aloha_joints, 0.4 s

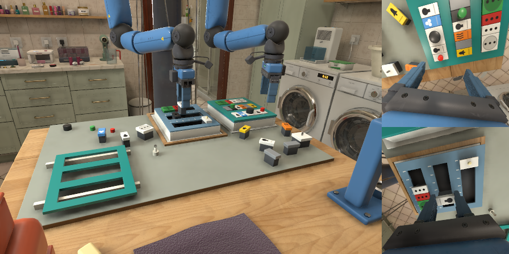R joints -43 0 100 0 -100 121, 342 27 109, 0 0 -100, 98 21 0, 43. L joints 28 -11 114 0 -103 52, 330 350 123, 0 0 -100, -98 17 0, 94. Torso joints 830. Base. Camera 1164 -70 386, -90 14 -41, 14 99 2
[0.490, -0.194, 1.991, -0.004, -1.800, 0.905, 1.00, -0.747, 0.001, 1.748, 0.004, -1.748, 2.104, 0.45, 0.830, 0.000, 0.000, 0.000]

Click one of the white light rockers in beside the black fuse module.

[0.489, -0.194, 1.992, -0.004, -1.800, 0.906, 1.00, -0.748, -0.003, 1.730, 0.004, -1.727, 2.104, 0.33, 0.830, 0.000, 0.000, 0.000]
